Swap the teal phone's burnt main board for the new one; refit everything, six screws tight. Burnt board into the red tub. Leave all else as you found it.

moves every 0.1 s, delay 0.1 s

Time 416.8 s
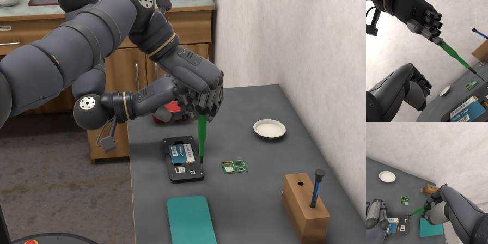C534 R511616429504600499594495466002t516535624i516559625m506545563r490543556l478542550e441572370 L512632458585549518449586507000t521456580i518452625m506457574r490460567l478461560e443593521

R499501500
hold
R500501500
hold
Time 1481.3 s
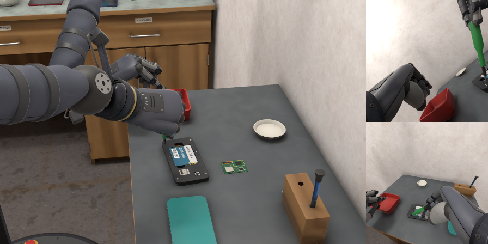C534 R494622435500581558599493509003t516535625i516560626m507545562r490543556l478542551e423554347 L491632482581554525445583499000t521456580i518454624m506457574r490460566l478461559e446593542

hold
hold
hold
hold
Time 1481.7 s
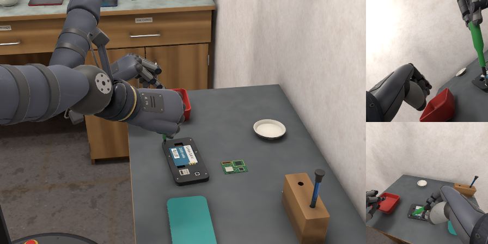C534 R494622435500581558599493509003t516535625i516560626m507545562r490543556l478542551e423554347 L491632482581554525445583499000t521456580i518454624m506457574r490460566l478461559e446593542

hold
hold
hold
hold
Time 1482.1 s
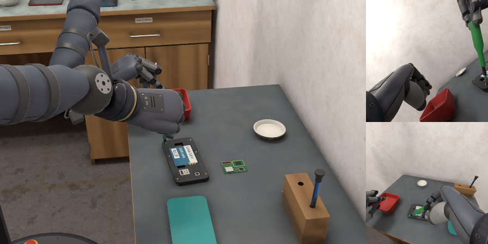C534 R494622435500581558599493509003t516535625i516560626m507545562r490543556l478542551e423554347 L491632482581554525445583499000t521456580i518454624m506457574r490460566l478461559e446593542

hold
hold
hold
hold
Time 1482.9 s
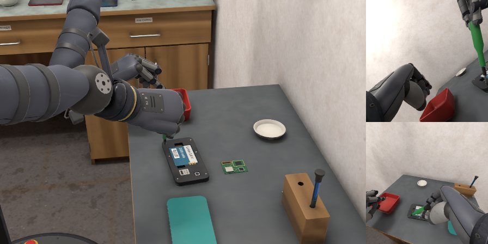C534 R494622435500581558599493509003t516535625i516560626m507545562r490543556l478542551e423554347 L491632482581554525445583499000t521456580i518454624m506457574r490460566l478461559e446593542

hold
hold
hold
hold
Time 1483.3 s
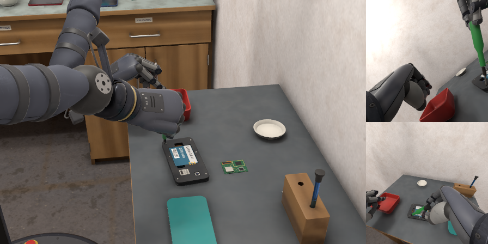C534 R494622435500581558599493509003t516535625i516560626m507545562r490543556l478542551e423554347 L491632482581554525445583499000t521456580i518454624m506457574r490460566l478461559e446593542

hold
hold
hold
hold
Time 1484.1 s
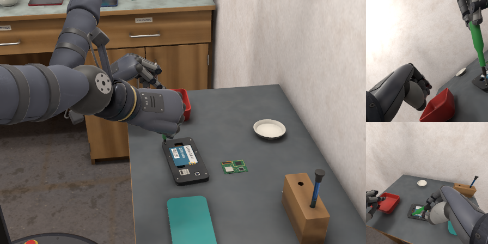C534 R494622435500581558599493509003t516535625i516560626m507545562r490543556l478542551e423554347 L491632482581554525445583499000t521456580i518454624m506457574r490460566l478461559e446593542

hold
hold
hold
hold
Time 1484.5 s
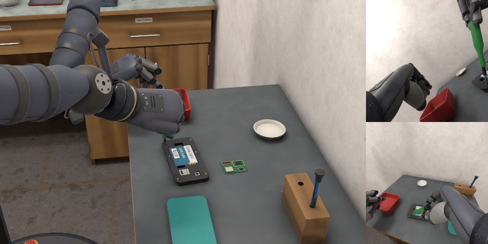C534 R494622435500581558599493509003t516535625i516560626m507545562r490543556l478542551e423554347 L491632482581554525445583499000t521456580i518454624m506457574r490460566l478461559e446593542

hold
hold
hold
hold
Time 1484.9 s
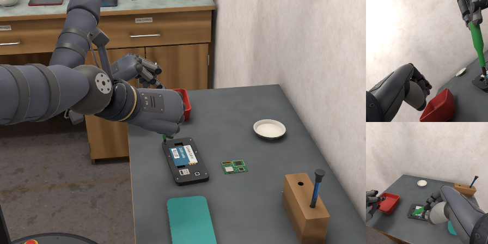C534 R494622435500581558599493509003t516535625i516560626m507545562r490543556l478542551e423554347 L491632482581554525445583499000t521456580i518454624m506457574r490460566l478461559e446593542

hold
hold
hold
R499499500
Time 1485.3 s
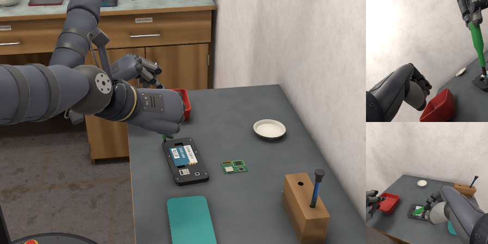C534 R494622435500581558599493509003t516535625i516560626m507545562r490543556l478542551e423554347 L491632482581554525445583499000t521456580i518454624m506457574r490460566l478461559e446593542

hold
R499499499
R499499498
R498499499
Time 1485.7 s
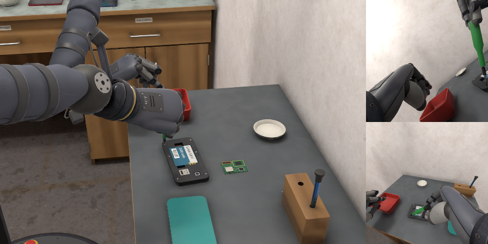C534 R493622434500581558599493509003t516535625i516560626m507545562r490543556l478542551e422553347 L491632482581554525445583499000t521456580i518454624m506457574r490460566l478461559e446593542

R498498499
R499497499
R500497499
R500498500
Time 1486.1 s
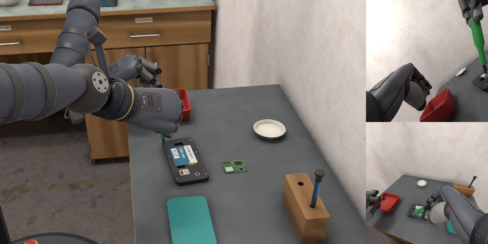C534 R493621434500581558599493509003t516535625i516560626m507545562r490543556l478542551e422552346 L491632482581554525445583499000t521456580i518454624m506457574r490460566l478461559e446593542

hold
hold
R502496500497500500500 L501500495
R503493501493500500500 L502500490e495504491
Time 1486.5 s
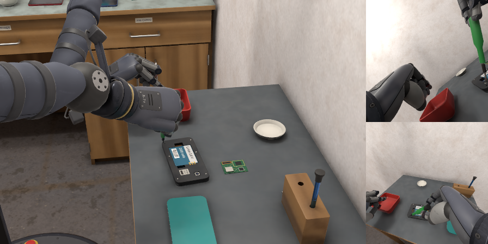C534 R493621434500581558599493509003t516535625i516560626m507545562r490543556l478542551e422552346 L491632482581554525445583499000t521456580i518454624m506457574r490460566l478461559e446593542

R504492501492500500500 L503500487e492505489
R503493502492500500500 L503500488e493504489
R503493502491500500500 L503499487e494503489
R503493503491500500500 L503500488e494503489
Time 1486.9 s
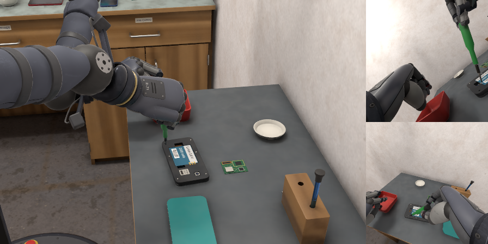C534 R494618434500587549599494509003t516535625i516560626m507545562r490543556l478542551e425551346 L492632477581554525445583499000t521456580i518454624m506457574r490460566l478461559e443594538

R504494502492500499500 L503500488e494503489
R503495502492500499500 L503500489e494503490
R503495502492500500500 L502499493
R503495503492500500500
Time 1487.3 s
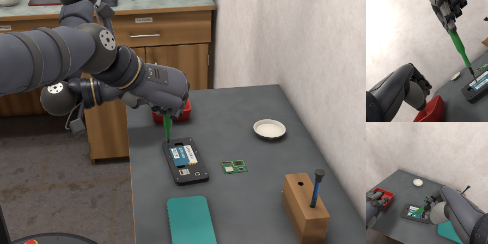C534 R496615434501593537599495510003t516535625i516560626m507545562r490543556l478542551e430551348 L494632471581554525445583499000t521456580i518454624m506457574r490460566l478461559e440596533

R503496503492500500500
R503497504492500500500
R504498503491500499500 L500500500
R503498503491500499500
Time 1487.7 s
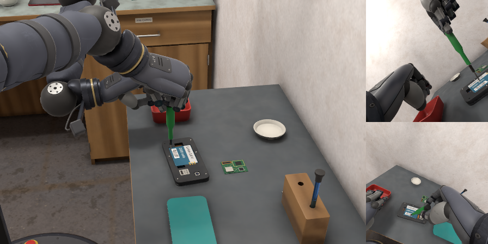C534 R497614435501596527599496510003t516535625i516560626m507545562r490543556l478542551e434552350 L494632471581554525445583499000t521456580i518454624m506457574r490460566l478461559e440596533

R503498502492500500500
R503499503492500500500e514501508
R503500503492500500500
R504500504492500499500
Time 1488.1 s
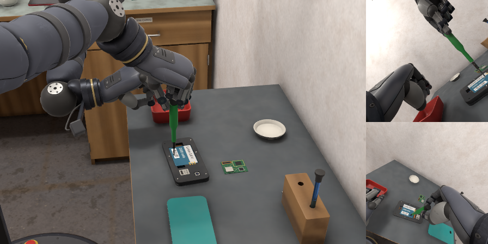C534 R499614436501599513599497511003t516535625i516560626m507545562r490543556l478542551e441553354 L494632471581554525445583499000t521456580i518454624m506457574r490460566l478461559e440595533

R503501503492500499500
R503501503492500500500
R502500502495500500500
hold
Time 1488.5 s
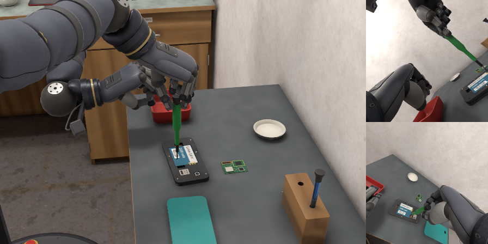C534 R500614436502600503599498511003t516535625i516560626m507545562r490543556l478542551e444555357 L494632471581554525445583499000t521456580i518454624m506457574r490460566l478461559e440595533

hold
hold
R501500501500492500500 L503500500
R503500502500485500500 L507500499e498502499
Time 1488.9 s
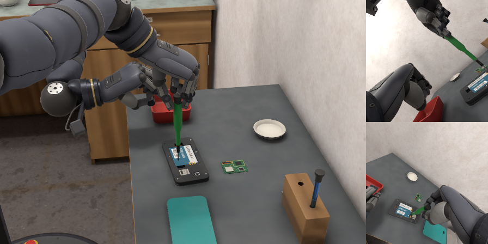C534 R500614436502600501599498511003t516535625i516560626m507545562r490543556l478542551e445555358 L494632471581554525445583499000t521456580i518454624m506457574r490460566l478461559e440595533

R504500502500482500500 L509500499e496502498
R504500502500482500500 L509500499e496502498
R504500502500482500500 L509500499
R504500502500482500500 L508500499
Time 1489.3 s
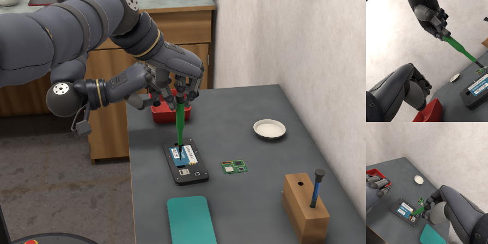C534 R502614437501600501594498535003t516535625i516560626m507545562r490543556l478542551e445551355 L497632470581554525445583499000t521456580i518454624m506457574r490460566l478461559e439596533

R504500502500482500500 L508500499
R504499502500482500500 L509500499
R504500502501482501500e509484499 L509500499
R504500503501482500500e511482500 L509500499
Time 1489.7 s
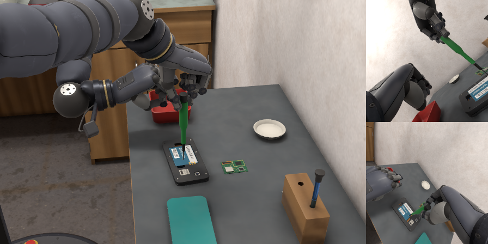C534 R503614438501600501581498559003t516535625i516560626m507545562r490543556l478542551e447546354 L501632470581554525445583499000t521456580i518454624m506457574r490460566l478461559e440596532

R504500503500482500500e511485502 L509500499
R503500503500482500500e511486503 L508499499
R504500502500482500500
R504500502500482500500 L501500500
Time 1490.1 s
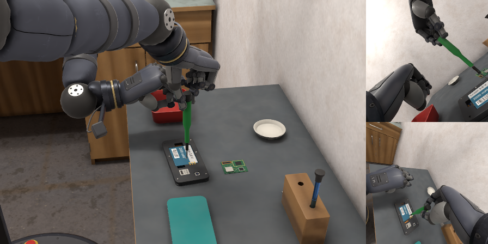C534 R505614439500600502563498578003t516535625i516560626m507545562r490543556l478542551e451539355 L505632469581554525445583499000t521456580i518454624m506457574r490460566l478461559e442595531

R504500503500482500500
R504500503500482500500
R503500503500481500500
R504500503500481500500
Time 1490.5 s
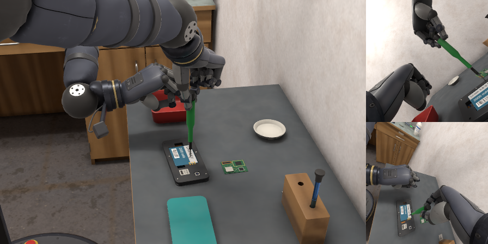C534 R507615440500600502540498592003t516535625i516560626m507545562r490543556l478542551e457536357 L505632469581554525445583499000t521456580i518454624m506457574r490460566l478461559e442595531

R503500503500482500500
R503500503500482500500
R503501502500482500500
R504501502500483500500
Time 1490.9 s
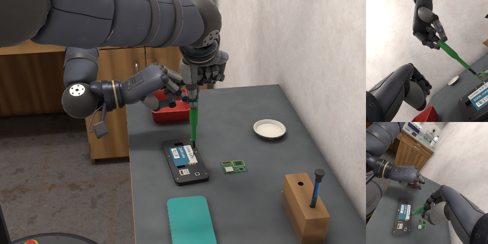C534 R509615441499600502510498599003t516535625i516560626m507545562r490543556l478542551e461539362 L505632469581554525445583499000t521456580i518454624m506457574r490460566l478461559e442595531

R502500502500489500500
hold
hold
R500500500500500500500
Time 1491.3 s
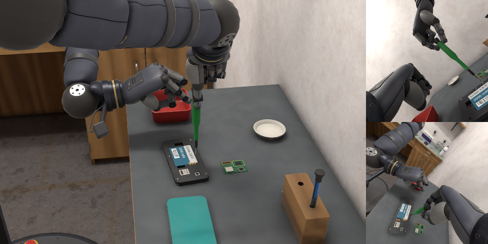C534 R510615442499600502497498600003t516535625i516560626m507545562r490543556l478542551e462540364 L505632469581554525445583499000t521456580i518454624m506457574r490460566l478461559e442595531

R500500500
hold
hold
R501500500
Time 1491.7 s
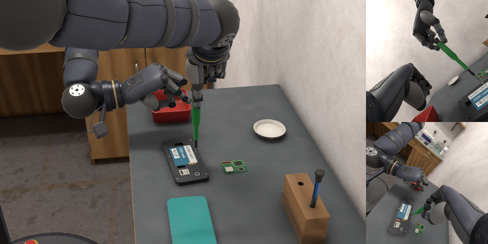C534 R510615442499600502497498600003t516535625i516560626m507545562r490543556l478542551e462540364 L505632469581554525445583499000t521456580i518454624m506457574r490460566l478461559e442595531

R502501500
R502502501
hold
R500501500
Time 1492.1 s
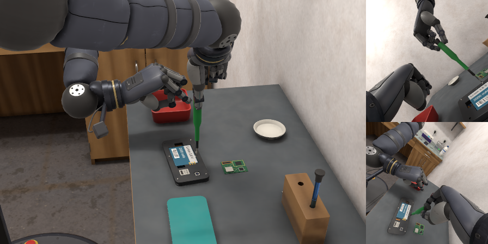C534 R510615442499600502497498600003t516535625i516560626m507545562r490543556l478542551e462541365 L505632469581554525445583499000t521456580i518454624m506457574r490460566l478461559e442595531

hold
hold
R500500500
hold
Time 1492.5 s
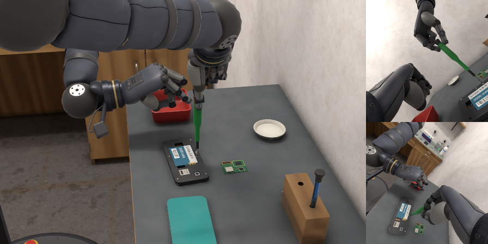C534 R510616442499600502497498600003t516535625i516560626m507545562r490543556l478542551e462541365 L505632469581554525445583499000t521456580i518454624m506457574r490460566l478461559e442595531

hold
hold
hold
hold
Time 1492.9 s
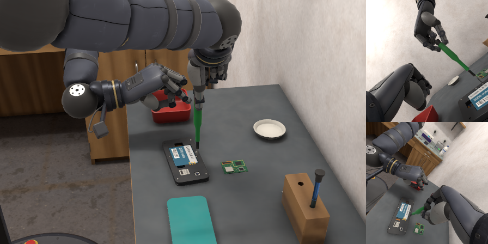C534 R510616442499600502497498600003t516535625i516560626m507545562r490543556l478542551e462541365 L505632469581554525445583499000t521456580i518454624m506457574r490460566l478461559e442595531

hold
hold
hold
hold
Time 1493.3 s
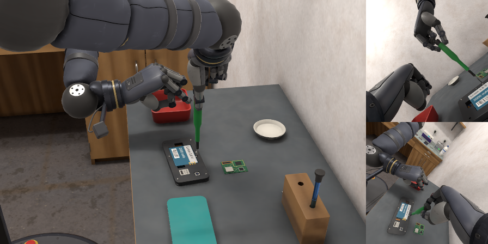C534 R510616442499600502497498600003t516535625i516560626m507545562r490543556l478542551e462541365 L505632469581554525445583499000t521456580i518454624m506457574r490460566l478461559e442595531

hold
hold
hold
hold
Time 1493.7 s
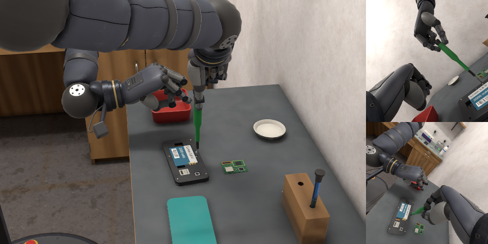C534 R510616442499600502497498600003t516535625i516560626m507545562r490543556l478542551e462541365 L505632469581554525445583499000t521456580i518454624m506457574r490460566l478461559e442595531

hold
R499499500
hold
R500498500
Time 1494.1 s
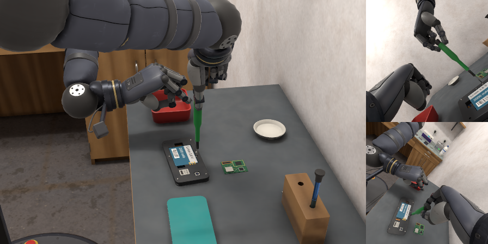C534 R510616442499600502497498600003t516535625i516560626m507545562r490543556l478542551e462541365 L505632469581554525445583499000t521456580i518454624m506457574r490460566l478461559e442595531

R500498500
R500498500
Re502495500
hold
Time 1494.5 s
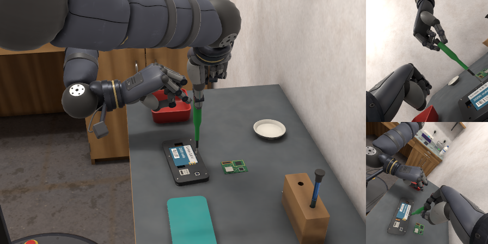C534 R510615442499600502497498600003t516535625i516560626m507545562r490543556l478542551e463540364 L505632469581554525445583499000t521456580i518454624m506457574r490460566l478461559e442595531

hold
hold
R498500501500508500500 L496500504
R496499501500516500500 L492500507
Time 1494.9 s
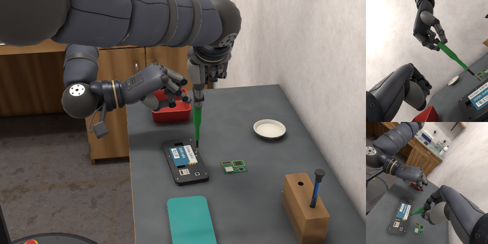C534 R510615442499600502497498600003t516535625i516560626m507545562r490543556l478542551e463539364 L505632469581554525445583499000t521456580i518454624m506457574r490460566l478461559e442595531

R494498502500519500500 L490500508
R494498502500519500500 L490499508
R495500502500520500500 L491499508
R496500501500520500500 L491500508
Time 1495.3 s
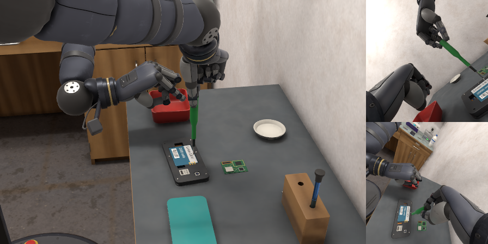C534 R508615443499600502523499597003t516535625i516560626m507545562r490543556l478542551e460537361 L501632472581554525445583499000t521456580i518454624m506457574r490460566l478461559e440596535

R495499502500519500500 L491500508
R494499502500519500500 L491501509
R494499502500520500500 L490500508e489503507
R495500502500520500500 L490500508e486503507
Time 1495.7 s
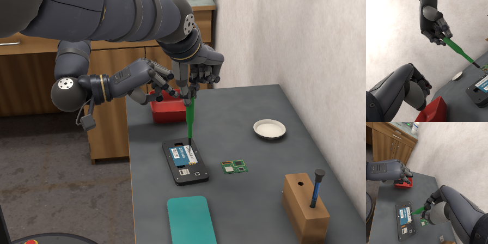C534 R506614443500600502552499585003t516535625i516560626m507545562r490543556l478542551e457536358 L497632476581554525445583499000t521456580i518454624m506457574r490460566l478461559e437596539

R495499502500520500500 L490500508
R496499502500520500500 L491500508
R496500502500520500500 L491500508
R496500502500520499500 L492500508e490502507
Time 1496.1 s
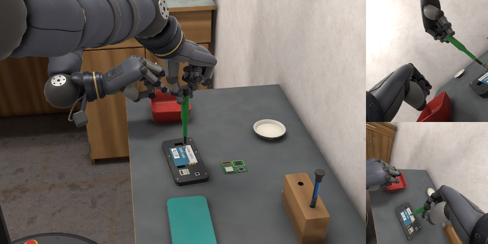C534 R504614444500600502572499569003t516535625i516560626m507545562r490543556l478542551e454542357 L493632479581554525445583499000t521456580i518454624m506457574r490460566l478461559e434597542

R495499502500520499500 L495500505
R495499502500520500500
R495500502500519500500
R495500502500519500500
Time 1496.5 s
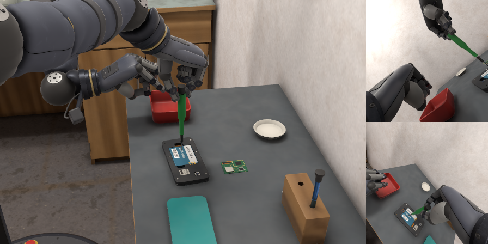C534 R502614445501600502589498545003t516535625i516560626m507545562r490543556l478542551e451550359 L491632482581554525445583499000t521456580i518454624m506457574r490460566l478461559e432597544

R495500502500519500500e503513511
R495500502500519500500e505512512
R495500502500519500500
R495500503500520500500
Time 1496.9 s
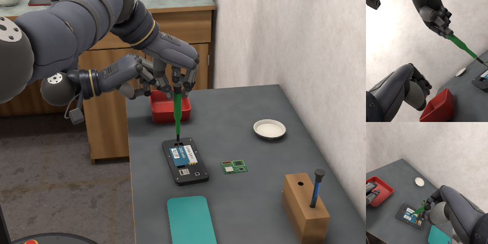C534 R500614446502600502598498518003t516535625i516560626m507545562r490543556l478542551e452556363 L491632481581554525445583499000t521456580i518454624m506457574r490460566l478461559e432597544

R495500503499520500500
R495500503499518501500
R498500508496511502500
R501500513492504503500
